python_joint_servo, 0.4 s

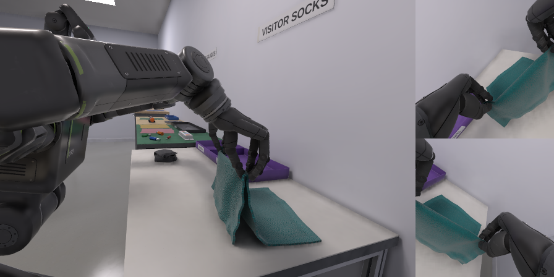R joints 137 73 -110 118 -108 70 -127, 515 -333 972, 12 -1 -99, 99 -9 13, 1, tips 14 36 125, 20 53 126, 4 51 126, -13 47 122, -27 49 109. L joints 114 1 -85 86 61 -81 72, 540 -138 972, 12 -3 -99, -96 26 -12, 0, tips 15 -34 125, 26 -49 125, 4 -50 126, -12 -47 121, -27 -49 110. Torso joints 170. Base. Camera 321 -695 1109, 28 94 -18, 96 -28 4
right.servo_j([2.394, 1.266, -1.918, 2.057, -1.887, 1.227, -2.208])
right.gripper.move(0.001)
right.move_thumb(0.014, 0.036, 0.125)
right.move_index(0.020, 0.053, 0.126)
right.move_middle(0.004, 0.051, 0.126)
right.move_ring(-0.013, 0.047, 0.122)
right.move_little(-0.027, 0.049, 0.109)
left.servo_j([1.991, 0.022, -1.487, 1.506, 1.073, -1.420, 1.265])
left.gripper.move(0.000)
left.move_thumb(0.015, -0.034, 0.125)
left.move_index(0.026, -0.049, 0.125)
left.move_middle(0.004, -0.050, 0.126)
left.move_ring(-0.012, -0.047, 0.121)
left.move_little(-0.027, -0.049, 0.110)
torso.move(0.170)
base.move(0.000, 0.000, 0.000)

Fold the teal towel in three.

right.servo_j([2.263, 1.140, -1.940, 1.848, -2.000, 1.042, -2.192])
right.gripper.move(0.000)
right.move_thumb(0.018, 0.058, 0.116)
right.move_index(0.019, 0.039, 0.121)
right.move_middle(0.005, 0.045, 0.123)
right.move_ring(-0.013, 0.048, 0.122)
right.move_little(-0.028, 0.049, 0.109)
left.servo_j([1.936, -0.030, -1.549, 1.258, 0.995, -1.219, 1.129])
left.move_thumb(0.018, -0.058, 0.116)
left.move_index(0.019, -0.037, 0.120)
left.move_middle(0.005, -0.044, 0.122)
left.move_ring(-0.012, -0.047, 0.122)
torso.move(0.169)
